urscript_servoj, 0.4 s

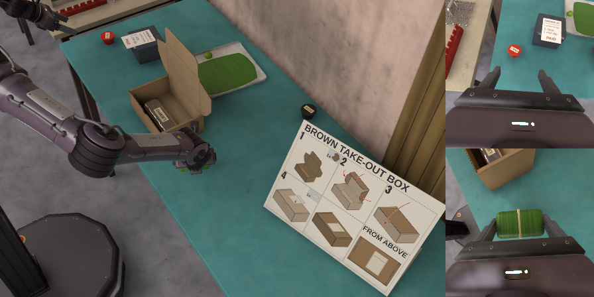R joints 54 63 -91 74 -33 23 -142, 501 -325 81, 25 53 -81, 90 -43 0, 95. L joints -7 92 -53 110 19 -17 -96, 427 426 147, 74 -2 -68, -3 -100 0, 82. Torso joints 932. Base. Camera 56 -1154 1254, 36 54 -77, 83 -55 0
servoj([0.9462, 1.0989, -1.5900, 1.2977, -0.5695, 0.3965, -2.4797]) # right
rq_move(35) # right
servoj([-0.1198, 1.6123, -0.9319, 1.9272, 0.3257, -0.2919, -1.6671]) # left
rq_move(65) # left
set_torso([0.932])
set_base([0.000, 0.000, 0.0000])

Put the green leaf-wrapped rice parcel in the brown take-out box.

servoj([0.8730, 1.1413, -1.4838, 1.5717, -0.4545, 0.0447, -2.1224]) # right
rq_move(46) # right
servoj([-0.1190, 1.6108, -0.9310, 1.9256, 0.3235, -0.2914, -1.6666]) # left
set_base([0.000, 0.000, 0.0003])
